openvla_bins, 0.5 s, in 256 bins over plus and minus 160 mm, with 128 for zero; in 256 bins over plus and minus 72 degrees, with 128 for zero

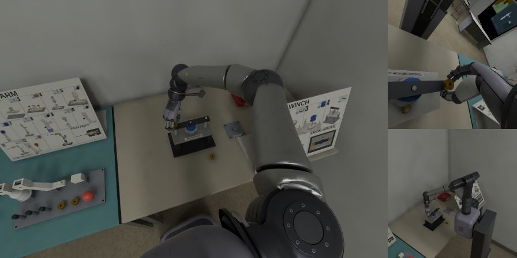R -77 -21 692, 0 51 86, -46 77 -45, 31, tips 13 18 104, 20 61 105, 5 62 105, -8 35 48. Base. Head -24 57. Camera 743, 0 -54 -84

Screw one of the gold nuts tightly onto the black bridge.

128 128 128 128 74 38 121 128 128 128 128 128 128 128 128 128 128 127 132 128 128 128 128 128
